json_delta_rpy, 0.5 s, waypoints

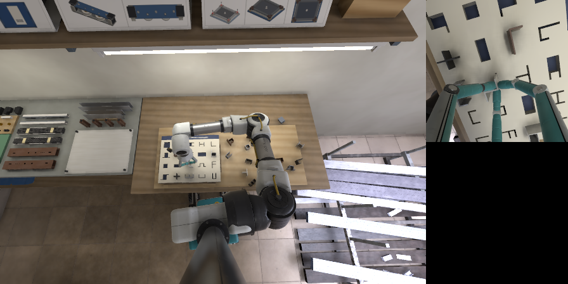R 333 93 911, 0 0 -100, 62 -79 0, 2, tips 0 -7 200, 7 3 199, -7 4 199. Base. Camera 33 -12 1975, 36 -5 -93, -14 -99 0

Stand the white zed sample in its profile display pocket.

{"arm": {"position": {"x": -0.7, "y": -0.4, "z": -3.5}, "grip": 0.00, "thumb": {"thumb_x": 0.0, "thumb_y": 5.2, "thumb_z": -2.0}, "index": {"index_x": -4.3, "index_y": -3.3, "index_z": -1.9}, "middle": {"middle_x": 5.1, "middle_y": -4.3, "middle_z": -1.6}}, "base": {"forward": 0.0, "left": -0.1, "turn_left": 0.0}}
